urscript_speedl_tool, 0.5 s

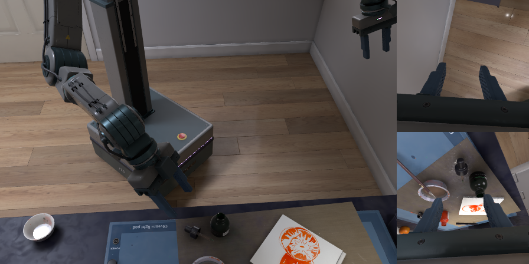R -46 650 427, 49 84 -24, 44 0 90, 61. L 526 581 900, 31 93 -18, -94 27 -23, 50. Camera 793, 0 72 70, 100 1 0

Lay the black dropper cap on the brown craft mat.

halt
